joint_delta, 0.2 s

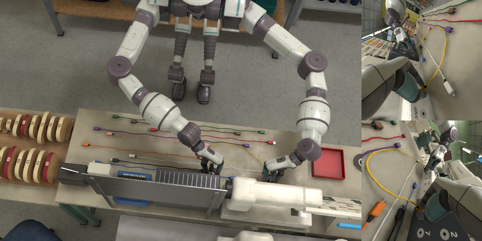R joints 128 17 -96 76 81 -32 -30, 944 173 59, 58 4 -81, 7 99 10, 2, tips 20 42 153, 25 73 155, 9 56 78. L joints 120 58 -83 65 129 -57 -104, 938 447 53, 56 -5 -82, -3 100 -8, 2, tips 21 -42 154, 24 -73 156, 9 -56 79. Torso joints 274. Base. Camera 1466 73 1757, -42 -4 -91, -13 99 1

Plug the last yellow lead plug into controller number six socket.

R498496502488510500486498t502509498i501492498m500500501 L500490501484500494496498t501490497i502511497 B500500500
